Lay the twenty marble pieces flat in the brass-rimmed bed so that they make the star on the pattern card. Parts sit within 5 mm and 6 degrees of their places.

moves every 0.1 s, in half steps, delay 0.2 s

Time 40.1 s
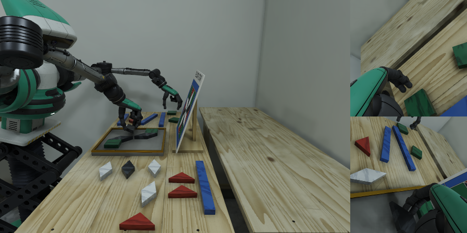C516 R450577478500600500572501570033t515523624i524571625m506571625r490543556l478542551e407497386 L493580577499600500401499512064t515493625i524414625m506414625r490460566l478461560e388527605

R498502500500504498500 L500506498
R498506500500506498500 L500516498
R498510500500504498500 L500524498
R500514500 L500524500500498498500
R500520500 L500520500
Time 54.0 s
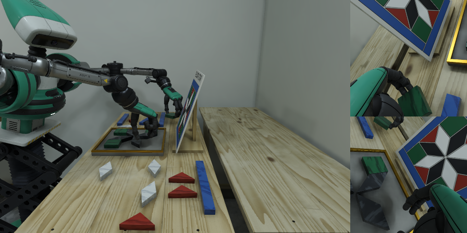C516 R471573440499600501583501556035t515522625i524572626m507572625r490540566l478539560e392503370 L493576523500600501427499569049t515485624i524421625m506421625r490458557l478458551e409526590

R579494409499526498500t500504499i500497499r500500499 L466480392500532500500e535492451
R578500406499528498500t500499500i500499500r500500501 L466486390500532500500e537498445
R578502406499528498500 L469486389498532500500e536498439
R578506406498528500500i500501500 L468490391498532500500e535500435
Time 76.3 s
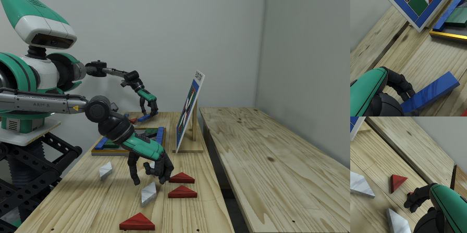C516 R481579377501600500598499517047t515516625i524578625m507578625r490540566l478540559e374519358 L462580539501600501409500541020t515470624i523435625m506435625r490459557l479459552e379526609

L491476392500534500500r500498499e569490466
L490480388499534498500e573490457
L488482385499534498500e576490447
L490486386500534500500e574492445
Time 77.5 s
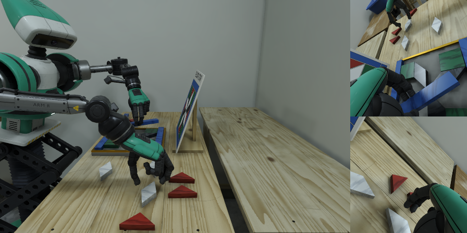C516 R481579377501600500598499517047t515516625i524578625m507578625r490540566l478540559e374519358 L456571472503600501460500591020t515470624i523435625m506435625r490457556l478458551e420520575

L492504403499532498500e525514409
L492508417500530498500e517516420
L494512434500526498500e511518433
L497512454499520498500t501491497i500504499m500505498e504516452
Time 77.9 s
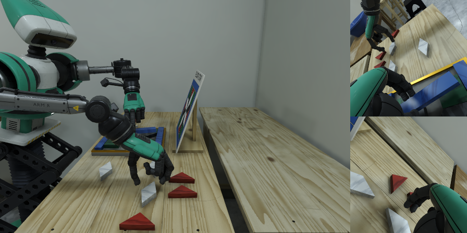C516 R481579377501600500598499517047t515516625i524578625m507578625r490540566l478540559e374519358 L454572449503600501483500599020t515470624i523435625m506435625r490457556l478458551e428522555

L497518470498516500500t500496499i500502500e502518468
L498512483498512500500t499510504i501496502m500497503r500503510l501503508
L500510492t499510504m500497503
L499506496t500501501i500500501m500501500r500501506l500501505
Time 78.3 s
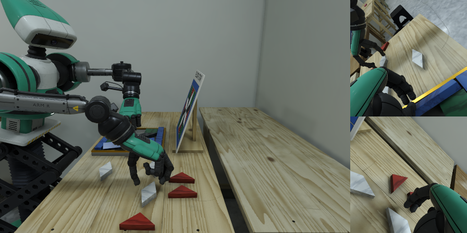C516 R481579377501600500598499517047t515516625i524578625m507578625r490540566l478540559e374519358 L454574438504600500499500600001t516458620i523441623m506442623r490457556l478458551e429526543

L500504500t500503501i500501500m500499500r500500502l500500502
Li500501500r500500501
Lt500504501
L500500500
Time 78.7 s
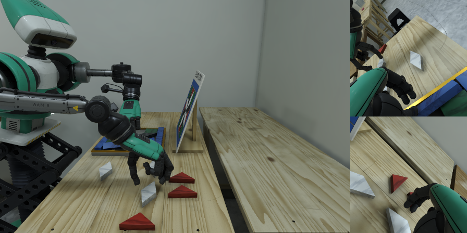C516 R481579377501600500598499517047t515516625i524578625m507578625r490540566l478540559e374519358 L453576437504600500502500600011t515465624i523439625m506441624r490459565l479461559e429527542

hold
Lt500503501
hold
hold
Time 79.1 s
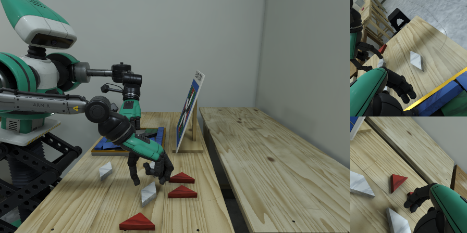C516 R481579377501600500598499517047t515516625i524578625m507578625r490540566l478540559e374519358 L453576437504600500502500600014t515468625i524439625m506439625r490460566l479461560e429527542

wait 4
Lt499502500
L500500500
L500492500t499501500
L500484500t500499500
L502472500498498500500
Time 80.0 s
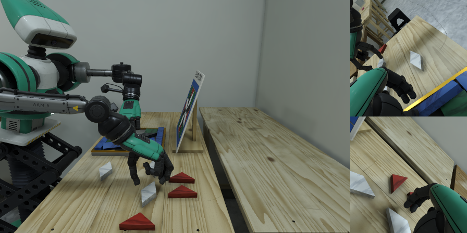C516 R481579377501600500598499517047t515516625i524578625m507578625r490540566l478540559e374519358 L453576437504600500502500600016t515469625i524439625m506439625r490460566l479461560e429527542

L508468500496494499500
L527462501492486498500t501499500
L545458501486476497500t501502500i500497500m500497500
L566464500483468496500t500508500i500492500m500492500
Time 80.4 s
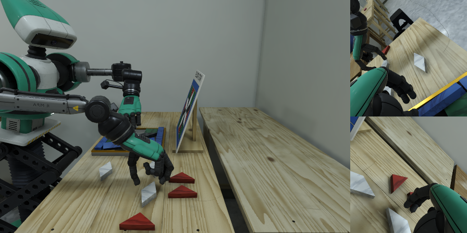C516 R481579377501600500598499517047t515516625i524578625m507578625r490540566l478540559e374519358 L454571437505600499500501600015t514469625i524439625m506439625r490460566l479461560e429525542

L581476500479464495500t500512500i500488500m500488500e499494512
L584492501478462496500e499502510
L580504502478464498500e500508506
L564516502480470499500
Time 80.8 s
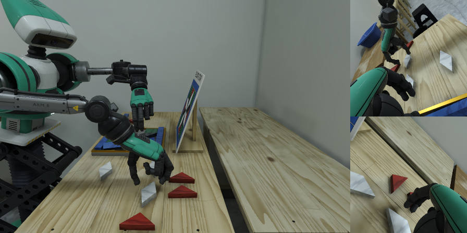C516 R481579377501600500598499517047t515516625i524578625m507578625r490540566l478540559e374519358 L467564437508599488480513597030t515475625i524431625m506431625r490460566l479461560e429523545

L549522500484476498500
L531526500488482499500
L516524500492488500500
L508518502496494499500
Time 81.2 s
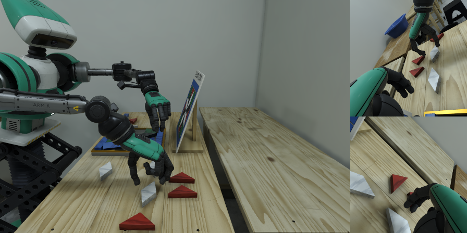C516 R481579377501600500598499517047t515516625i524578625m507578625r490540566l478540559e374520358 L481566437513597477459526588039t515480625i524426625m506426625r490460566l479461560e429526546

L504512501
hold
hold
L500500500
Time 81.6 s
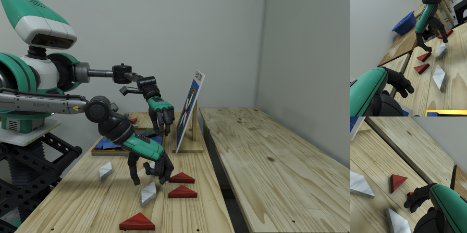C516 R481579377501600500598499517047t515516625i524578625m507578625r490540566l478540559e374520358 L484570436514596474455529584039t515480625i524426625m506426625r490460566l479461560e429528546

hold
L498500500500498500500
hold
hold
L500508502
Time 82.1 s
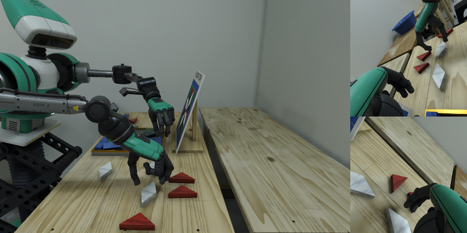C516 R481579377501600500598499517047t515516625i524578625m507578625r490540566l478540559e374520358 L483571436515596475454529584039t515480625i524426625m506426625r490460566l479461560e429528546

L501516502
L501522502
L500522502
L498518501
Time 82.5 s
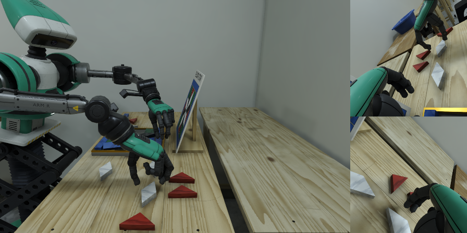C516 R481579377501600500598499517047t515516625i524578625m507578625r490540566l478540559e374520358 L484573437515596474454529584039t515480625i524426625m506426625r490460566l479461560e429529546

L498510501
L496504501
hold
L494500499
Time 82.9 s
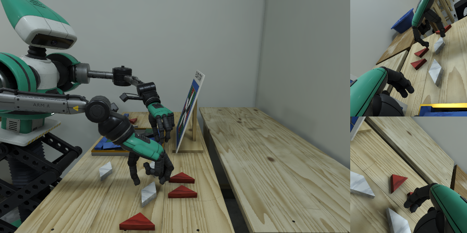C516 R481579377501600500598499517047t515516625i524578625m507578625r490540566l478540559e374520358 L483576437515596474454529584039t515480625i524426625m506426625r490460566l479461560e429531546

L494500499
L494500499
L496500499
hold
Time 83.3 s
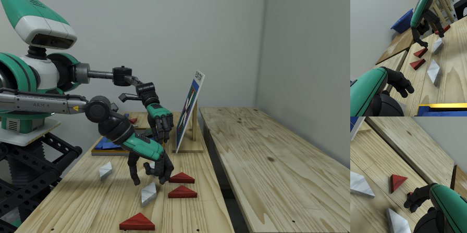C516 R481579377501600500598499517047t515516625i524578625m507578625r490540566l478540559e374520358 L482576437515596474454529584039t515480625i524426625m506426625r490460566l479461560e429531546

hold
L502498500
L504496501
L504488501
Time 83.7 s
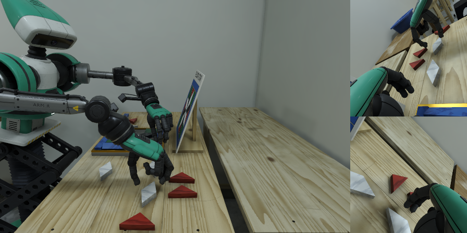C516 R481579377501600500598499517047t515516625i524578625m507578625r490540566l478540559e374520358 L482576436515596474454529584039t515480625i524426625m506426625r490460566l479461560e429531546

L504480501
L504476501
L502474500
L500480500e500484500
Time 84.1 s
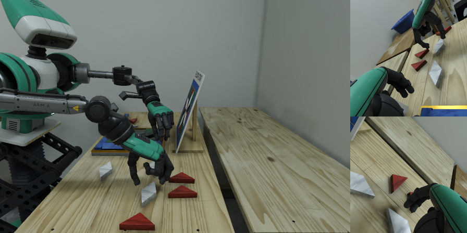C516 R481579377501600500598499517047t515516625i524578625m507578625r490540566l478540559e374520358 L483574437515596475454529584039t515480625i524426625m506426625r490460566l479461560e429530546

L498486500
hold
hold
hold
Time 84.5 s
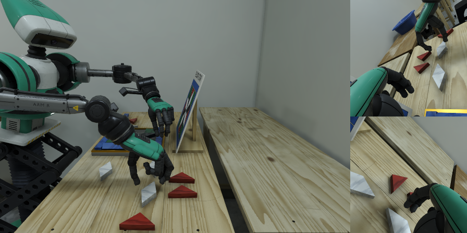C516 R481579377501600500598499517047t515516625i524578625m507578625r490540566l478540559e374519358 L483570437515596475454529584039t515480625i524426625m506426625r490460566l479461560e429528546

hold
hold
hold
L500500502
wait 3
L498486501500502500500
L492474500
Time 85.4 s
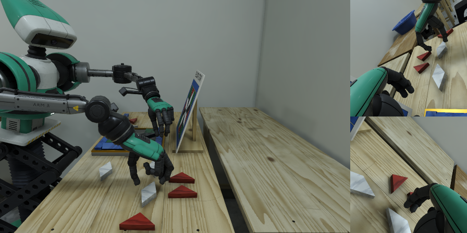C516 R481579377501600500598499517047t515516625i524578625m507578625r490540566l478540559e374519358 L483571437515596474454529584039t515480625i524426625m506426625r490460566l479461560e429528546

L475466502500508500500
L456468503500512500500
L433478503500518500500
L418494504500520502500e496496532
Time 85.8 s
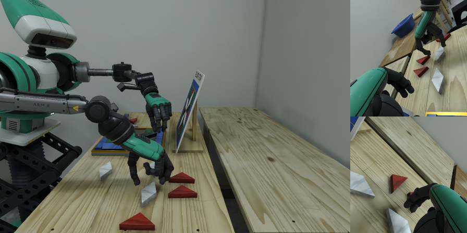C516 R481579377501600500598499517047t515516625i524578625m507578625r490540566l478540559e374519358 L480566437514596474457529586039t515480625i524426625m506426625r490460566l479461560e429526548

L416512505501522502500
L424524505501520502500
L439530503500516500500
L456534501500512500500
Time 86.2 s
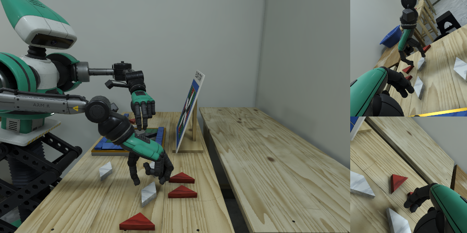C516 R481579377501600500598499517047t515516625i524578625m507578625r490540566l478540559e374519358 L464565438510596473470529591039t515480625i524426625m506426625r490460566l479461560e428526554

L473530501500508502500
L485526500500506502500
L494518500
L498512501
